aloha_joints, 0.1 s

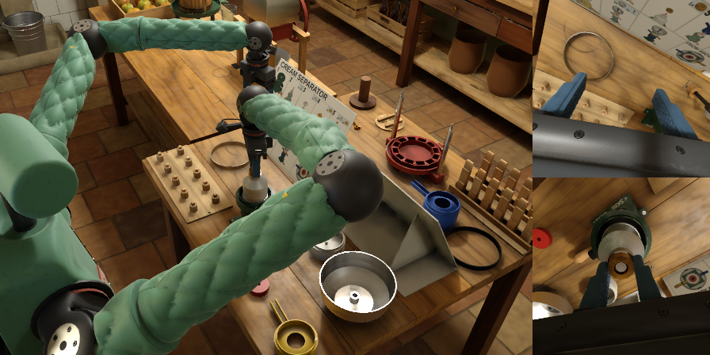R joints 125 19 -111 109 -60 72 104, 633 89 227, -1 1 -100, 41 91 0, 30. L joints 119 51 -110 95 107 -91 52, 809 348 252, 0 0 -100, 20 -98 0, 84. Torso joints 468. Base. Camera 68 -828 1112, 42 64 -65, 84 -55 0
[2.075, 0.895, -1.920, 1.655, 1.873, -1.593, 0.911, 0.77, 2.189, 0.329, -1.940, 1.907, -1.047, 1.264, 1.807, 0.27, 0.468, 0.000, 0.000, 0.000]

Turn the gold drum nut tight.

[2.075, 0.895, -1.920, 1.655, 1.873, -1.593, 0.911, 0.77, 2.189, 0.328, -1.940, 1.906, -1.047, 1.265, 1.806, 0.40, 0.468, 0.000, 0.000, 0.000]
